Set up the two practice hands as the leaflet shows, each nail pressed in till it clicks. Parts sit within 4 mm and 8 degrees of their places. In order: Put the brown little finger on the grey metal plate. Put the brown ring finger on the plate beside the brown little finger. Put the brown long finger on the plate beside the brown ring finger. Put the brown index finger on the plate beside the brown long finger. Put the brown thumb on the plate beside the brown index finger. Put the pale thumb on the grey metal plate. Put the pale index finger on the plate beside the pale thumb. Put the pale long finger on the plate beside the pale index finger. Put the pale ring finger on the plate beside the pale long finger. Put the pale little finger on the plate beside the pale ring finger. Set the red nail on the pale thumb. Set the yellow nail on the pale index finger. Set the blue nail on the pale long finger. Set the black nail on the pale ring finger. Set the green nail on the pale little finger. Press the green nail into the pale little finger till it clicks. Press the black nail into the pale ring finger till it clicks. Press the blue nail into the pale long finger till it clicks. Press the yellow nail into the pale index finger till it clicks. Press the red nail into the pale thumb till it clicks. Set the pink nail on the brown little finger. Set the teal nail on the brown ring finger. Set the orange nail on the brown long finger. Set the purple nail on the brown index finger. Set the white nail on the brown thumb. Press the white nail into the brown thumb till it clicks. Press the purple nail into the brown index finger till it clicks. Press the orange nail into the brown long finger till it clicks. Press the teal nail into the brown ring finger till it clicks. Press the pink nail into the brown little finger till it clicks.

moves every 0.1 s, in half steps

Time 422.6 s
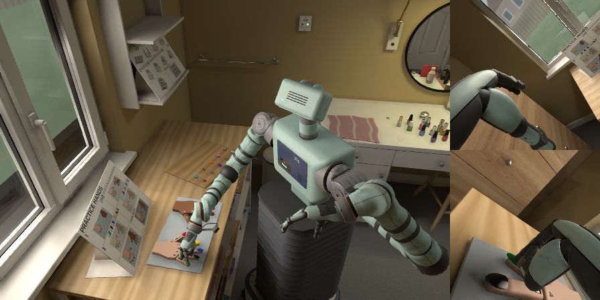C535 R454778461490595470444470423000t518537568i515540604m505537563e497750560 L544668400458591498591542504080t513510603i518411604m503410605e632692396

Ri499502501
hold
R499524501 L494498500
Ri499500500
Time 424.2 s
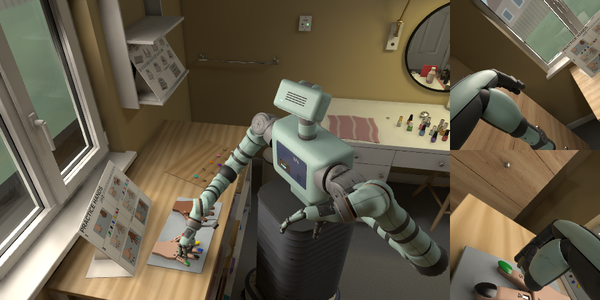C535 R454773461491595471444471422000t518537568i514541605m505537563e496749560 L543668400458591498591542504080t513510603i518411604m503410605e632692396

R506498508504496498500
R511500512510492498500
R515502519514486496500
R521502524518482495500
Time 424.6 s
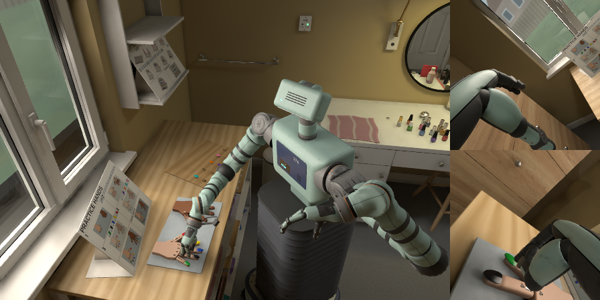C535 R457774464495598479450479416000t518537568i514541605m505537563e494748562 L543669400458591498591542504080t513510603i518411604m503410605e632692396

R524504527521480494500
R524504527522480496500
R523504526522482496500
R518502519517486496500
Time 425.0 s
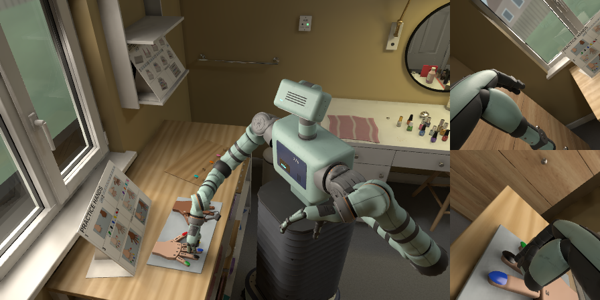C535 R462775470499600495462495408000t518537568i514541605m505537563e490745564 L543668400458591498591542504080t513510603i518411604m503410605e632692396

R512500513513488498500
R508498509
R503498505503498500500
R502498504
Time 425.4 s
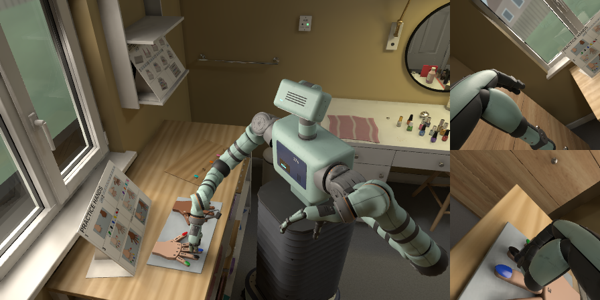C535 R463775472500600500466500406000t518537568i514541605m505537563e488744564 L543669400458591498591542504080t513510603i518411604m503410605e632692396

hold
hold
R500502503
R501508501
R501508501
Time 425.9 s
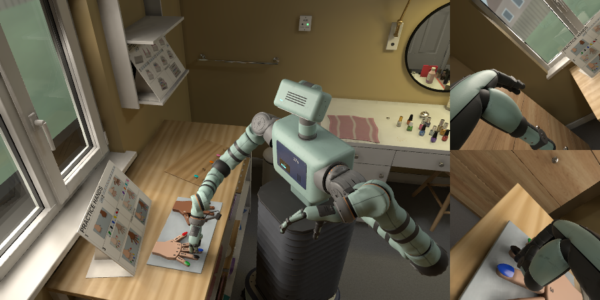C535 R463777471500600500466500406000t518537568i514541605m505537563e489744564 L543669400458591498591542504080t513510603i518411604m503410605e632692396

R501508501
R501510501
R501508501500498500500
R500506500
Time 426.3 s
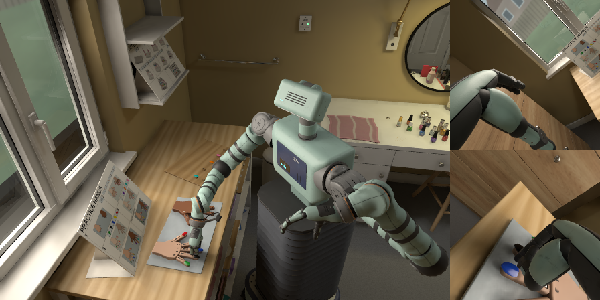C535 R463779471500600500467500406000t518537568i514541605m505537563e489744564 L543669400458591498591542504080t513510603i518411604m503410605e632692396

R499506499
R498502496
R497498495
hold
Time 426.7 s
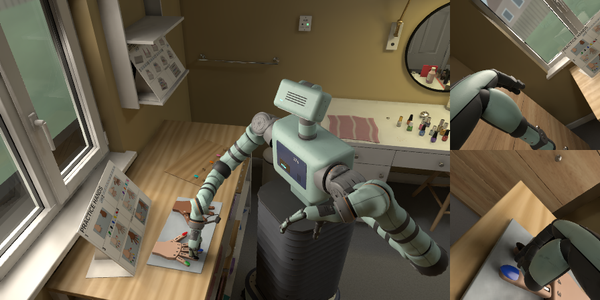C535 R463780470500600500467500406000t518537568i514541605m505537563e489744562 L543669400458591498591542504080t513510603i518411604m503410605e632692396

hold
R501496501
hold
hold
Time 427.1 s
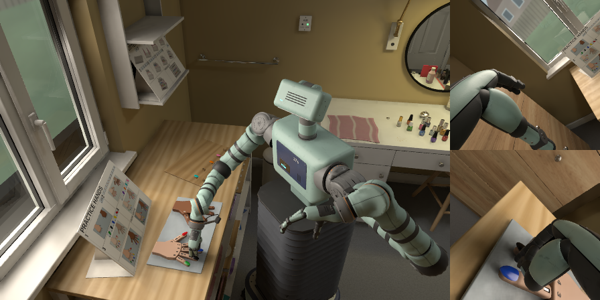C535 R463780470500600500467500406000t518537568i514541605m505537563e489744562 L543669400458591498591542504080t513510603i518411604m503410605e632692396

hold
hold
hold
R502488504
R502476504
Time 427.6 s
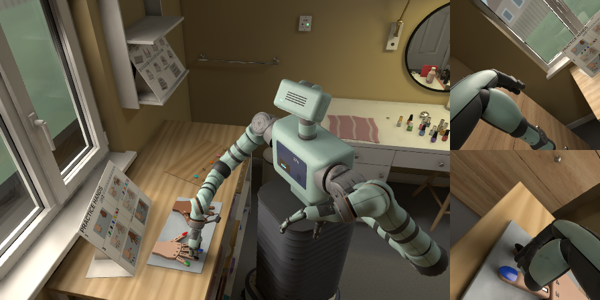C535 R463779470500600500467500406000t518537568i514541605m505537563e489744562 L543669400458591498591542504080t513510603i518411604m503410605e632692396

R497468497
R495464488
R495470485
R496478486
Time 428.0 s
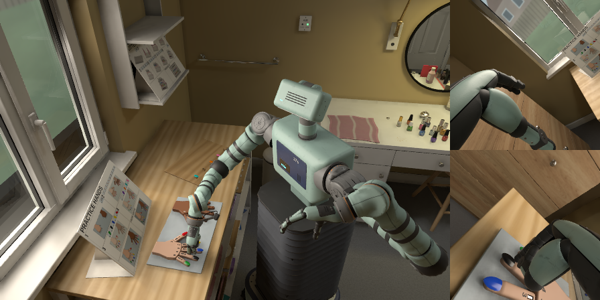C535 R461772467500600500467500406000t518537568i514541605m505537563e487741560 L543669400458591498591542504080t513510603i518411604m503410605e632692396

R498488493
hold
hold
R502498504496500499500
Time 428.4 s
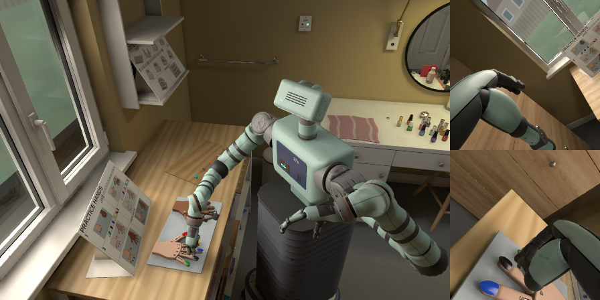C535 R461772466500600499467500406000t518537568i514541605m505537563e486741559 L543669400458591498591542504080t513510603i518411604m503410605e632692396

R500500506492498501500
R499502507486496501500
R501504508482496500500
R502508507479494500500
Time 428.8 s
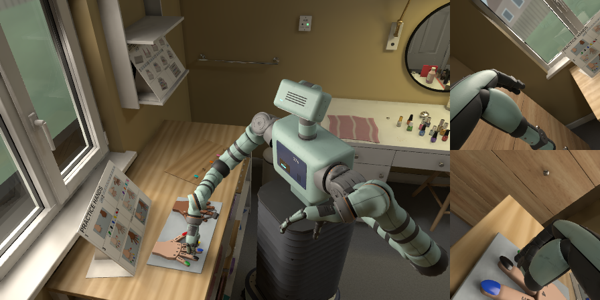C535 R461773467500599488470489405000t518537568i514541605m505537563e488743563 L543669400458591498591542504080t513510603i518411604m503410605e632692396

R502510507476494500500
R500508506476496500500
R500506506479496500500
R500508506486496501500
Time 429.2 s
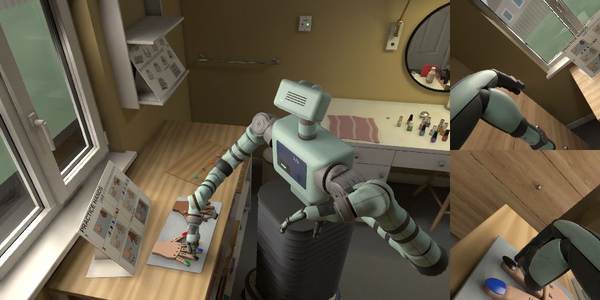C535 R461775467501596472473473407000t518537568i514541605m505537563e492746569 L543669400458591498591542504080t513510603i518411604m503410605e632692396

R500510503492498501500
R501508501
R503508503
R502508504
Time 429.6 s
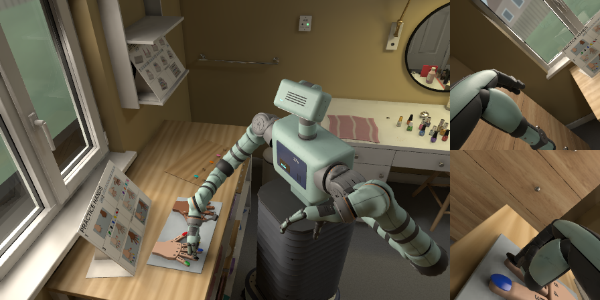C535 R461777467501595470474471408000t518537568i514541605m505537563e493747570 L543669400458591498591542504080t513510603i518411604m503410605e632692396

R500508503
R500512503
R500516503
hold
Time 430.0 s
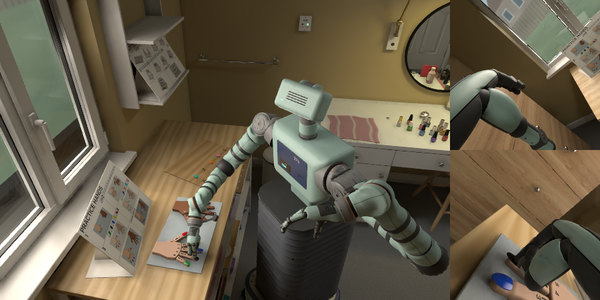C535 R461778467501595469474470408000t518537568i514541605m505537563e493748570 L544668400458591498591542504080t513510603i518411604m503410605e632692396

R500514503i500499500
hold
hold
Ri500499500
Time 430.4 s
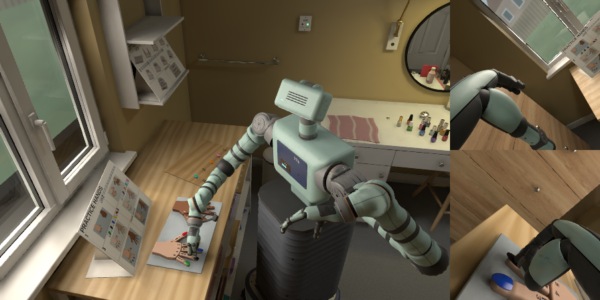C535 R461778467501595469474470408000t518537568i514540605m505537563e493748569 L543669400458591498591542504080t513510603i518411604m503410605e632692396

R500502503
R500480503
R500466503
R500468503
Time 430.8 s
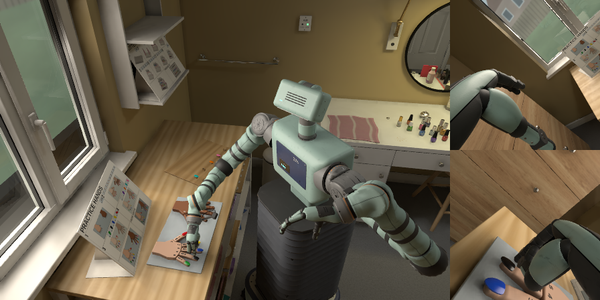C535 R461774467501595470474471408000t518537568i515540604m505537563e492747570 L543669400458591498591542504080t513510603i518411604m503410605e632692396

R503478503
R503488503i500501500
hold
hold
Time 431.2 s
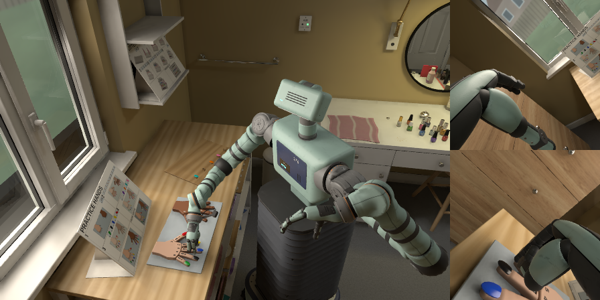C535 R461772467501595470474471408000t518537568i515540604m505537563e491746570 L543668400458591498591542504080t513510603i518411604m503410605e632692396

R502498510i500499500
R507498519i500498500
R510498528i500499500
R513500533i500501500
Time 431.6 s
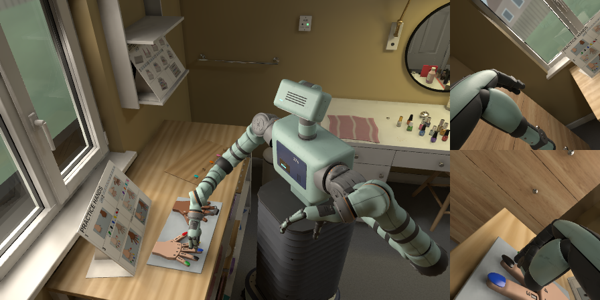C535 R463772471501595470474471408000t518537568i515539604m505537563e492747573 L543668400458591498591542504080t513510603i518411604m503410605e632692396

R513506533
R512514529499498499500
R508516518
R503516508500500500500i500501501
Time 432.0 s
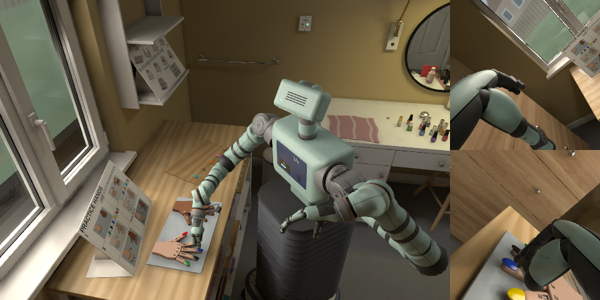C535 R465776476502595469474471408000t518537568i515538604m505537563e495748579 L543668400458591498591542504080t513510603i518411604m503410605e632692396

R500512503
R499508501
R500506503i500501500
R502506504
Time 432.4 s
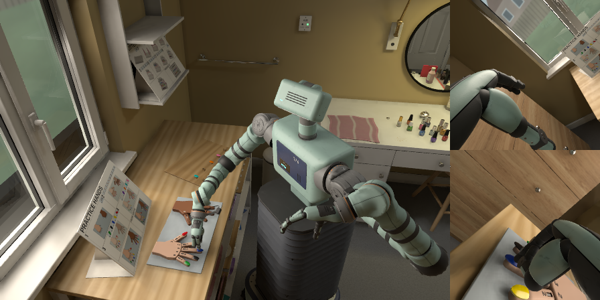C535 R465777476501595469474470408000t518537568i515540604m505537563e495748579 L543668400458591498591542504080t513510603i518411604m503410605e632692396

R500510503i499501501
R500514503i499503501
R500516503i499501500
R500518503
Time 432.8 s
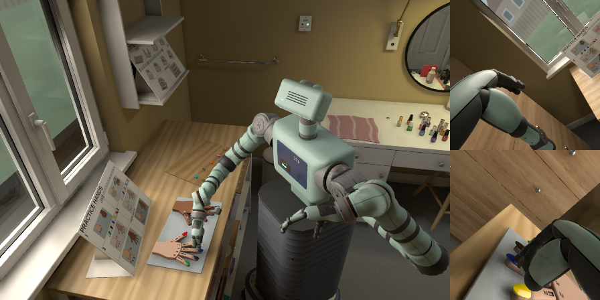C535 R465778476501595468474470408000t518537568i515540604m505537563e496748579 L544668400458591498591542504080t513510603i518411604m503410605e632692396

hold
R500516503i499500500
hold
hold
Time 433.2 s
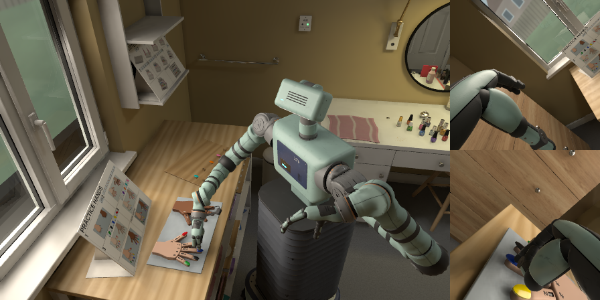C535 R465778476501595468474469408000t518537568i514540604m505537563e496749579 L544668400458591498591542504080t513510603i518411604m503410605e632692396

R500494503i499502501
R500472503e496498499
R499464501i500501500
R500472503
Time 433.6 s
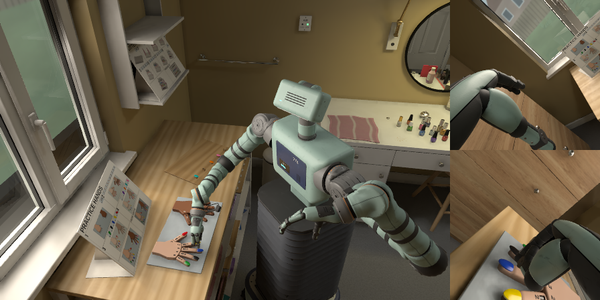C535 R464773476501595469474471408000t518537568i514541605m505537563e495748579 L543669400458591498591542504080t513510603i518411604m503410605e632692396

R503484503i500499500
Ri500498500
Ri500499500
hold
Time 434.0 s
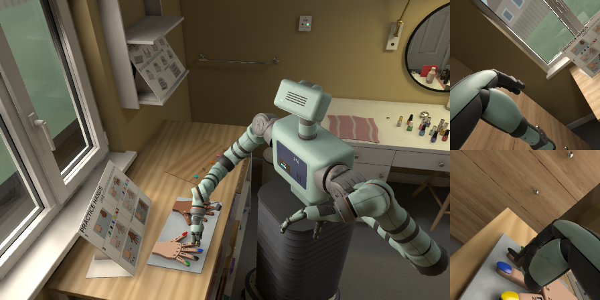C535 R465772476501595469474471408000t518537568i515539604m505537563e494748579 L543668400458591498591542504080t513510603i518411604m503410605e632692396

R500498503
R499498510
R496496520
R493498529
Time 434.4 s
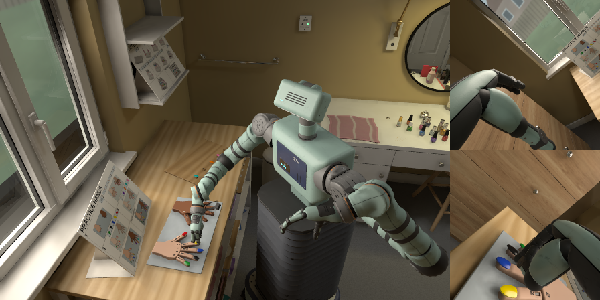C535 R464772479501595469474471408000t518537568i514540605m505537563e494747581 L543668400458591498591542504080t513510603i518411604m503410605e632692396

R491500535
R489506536
R491512532
R494516519
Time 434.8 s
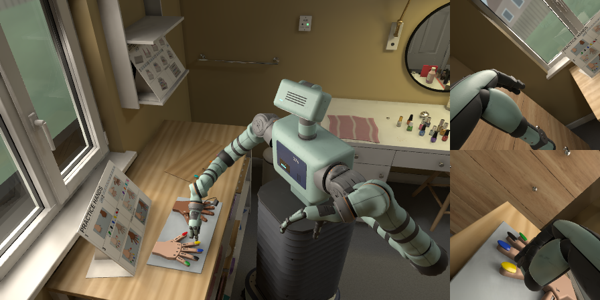C535 R462775486501595469474471408000t518537568i514540605m505537563e495746587 L543668400458591498591542504080t513510603i518411604m503410605e632692396

R498516509
R500512503
R501508501
R501506501
